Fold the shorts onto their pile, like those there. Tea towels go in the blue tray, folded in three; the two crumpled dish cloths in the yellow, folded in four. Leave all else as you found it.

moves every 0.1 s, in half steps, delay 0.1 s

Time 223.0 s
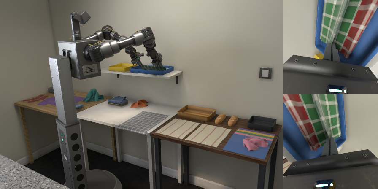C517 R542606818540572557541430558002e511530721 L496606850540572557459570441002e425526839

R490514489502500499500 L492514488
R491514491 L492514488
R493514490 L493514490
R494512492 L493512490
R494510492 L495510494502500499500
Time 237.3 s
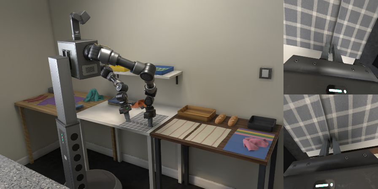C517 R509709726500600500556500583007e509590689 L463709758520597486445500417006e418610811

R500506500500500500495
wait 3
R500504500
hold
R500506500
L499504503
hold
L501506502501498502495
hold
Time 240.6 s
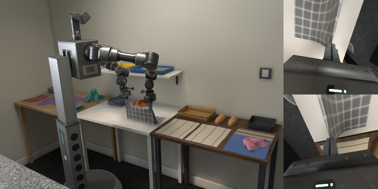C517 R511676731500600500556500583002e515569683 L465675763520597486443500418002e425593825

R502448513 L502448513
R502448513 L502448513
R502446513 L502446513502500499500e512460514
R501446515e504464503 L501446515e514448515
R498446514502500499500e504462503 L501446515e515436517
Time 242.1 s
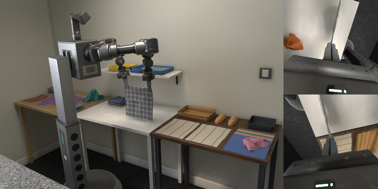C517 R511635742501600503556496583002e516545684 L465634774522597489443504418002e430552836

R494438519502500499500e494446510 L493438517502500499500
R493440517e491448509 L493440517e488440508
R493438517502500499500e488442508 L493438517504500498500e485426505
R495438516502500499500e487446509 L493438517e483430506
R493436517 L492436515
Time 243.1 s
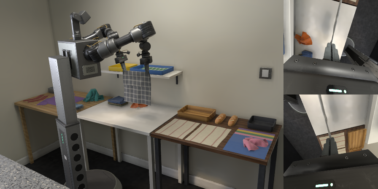C517 R508604751503600506556493582002e510519688 L462604783524597492443508418002e422522841

R497438517e481458503 L497440517
R498438519504500498500e473448505 L498440519504500498500
R498438519e473448505 L497438520
R497436520503500496500e475456504 L496436522504500498500
R497434520503500496500e479462504 L497434521504500498500
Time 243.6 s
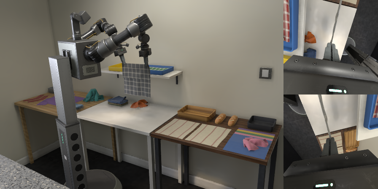C517 R508589755505599509556490582002e505507689 L461589787526596494443510418002e415509843

R498434519503500496500e479466504 L497434520505500497500e462446497
R500436518504502498500e475462504 L498436519505500497500e455436491
R500442518505500497500e468454503 L500440518e458446492
R499460512e474464502 L500460513504500498500
hold
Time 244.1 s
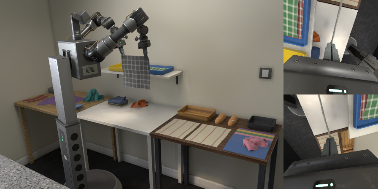C517 R507574760507599512556486582002e499498690 L461573792527596497443514419002e405496842

hold
hold
hold
hold
hold
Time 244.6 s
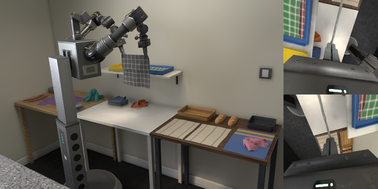C517 R507573760507599512556486582002e497495690 L461572793528596498443515419002e404495842

L496498500
L496500500
hold
L500500500
hold
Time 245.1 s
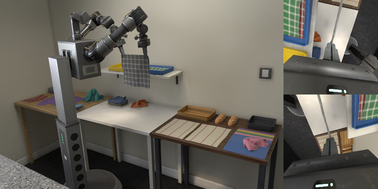C517 R507573760507599512556486582002e497496690 L461572792528596498443515419002e404495842

hold
R499476507502502499500 L497476508
R499454516503502496500 L499456516504500498500
R502442521 L500444522
R501446520503500496500 L500448522505500497500
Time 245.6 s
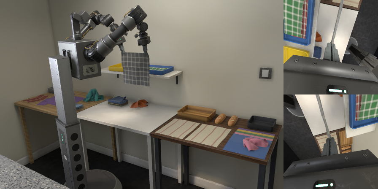C517 R507567762508599513556484581002e496494691 L461567794529596499443516419002e402493842

R504452521504500498500 L502450521
R505458520505500497500 L505456522505500497500e468466489
R510460520 L508460521e464462487
R508462521503500496500 L508462521504500498500e469466487
R508462521503500496500 L507462523504500498500e476478492
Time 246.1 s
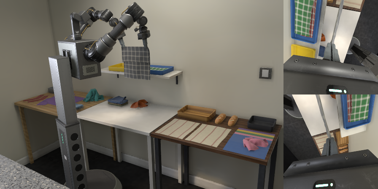C517 R509556767510598516556481581002e492489693 L462556799530595502444519420002e395486840

R508464525503500496500 L508464525
R511464526504500498500e480482519 L509466527504500498500
R514466527504500498500e474476520 L512466528504500496500
R515468526503500496500e471474522 L514468527
R514470524503500496500e476478523 L513468525504500498500
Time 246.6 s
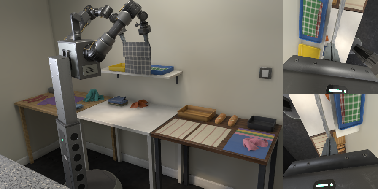C517 R511547773512598519556478580002e487484698 L465547806533594504444523420002e391481838

R513472525503500496500e482486522 L511472526504500498500
R513474525504500498500 L513476525504500498500
R515480526504502498500 L514480527504500498500
R517484525503500496500 L515480526504500498500
R517488525503500496500 L514486524505500497500
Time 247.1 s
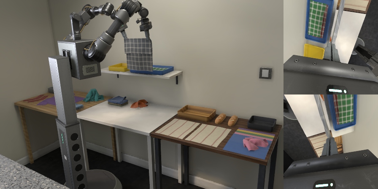C517 R514541780513597521555475579002e483481705 L468541812534594506444525421002e389480837

R516490523503500496500 L514492524
R515494521504500498500 L514494522504500498500
R515498521504500498500 L515498521504500498500
R518500522505500497500 L516498523
R518500522 L516500523504500498500
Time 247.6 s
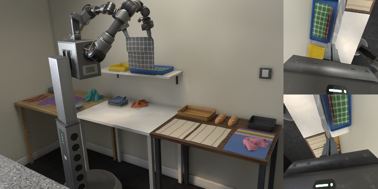C517 R518540785515596524555472579002e482481710 L472539817535593509444529422002e390480836

R518498522503500496500 L516498523504500496500
R516498523503500496500 L516500523
R515498521503502496500 L514498524504498498500
R515498521503502496500 L516498523504498498500
R517500520503500496500 L515498521504500498500
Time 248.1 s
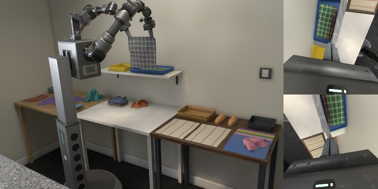C517 R522539791517595526554469578002e483483715 L476539823537592511445532422002e391481837

R517500520505500497500 L514500520504500498500
R514498520 L514500520504500498500
R513498518504500498500 L513498518503500496500
R512500514503500496500 L511498517503500496500
R510500515 L508500516504500498500
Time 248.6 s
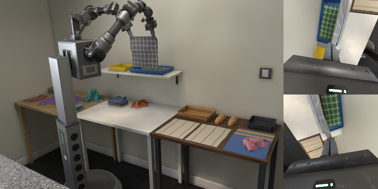C517 R526539796519594529554466577002e483484720 L480539828539591513446535423002e393482836

R509500513503500496500 L509500513504500498500
R509502513 L508502512504500498500e500498496
R510506511504500498500 L508506512504500498500
R508508512 L507508510
R507510510504500498500 L507510510502500499500
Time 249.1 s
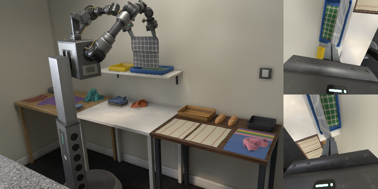C517 R529540799520593531553463576002e483486722 L482540831540590516446537424002e393482836

R506512508 L506512508504500498500
R505512506 L504512507
R503512505502500499500 L503512505
R502512504 L502512504501500497500
R500514500503500496500 L501514502
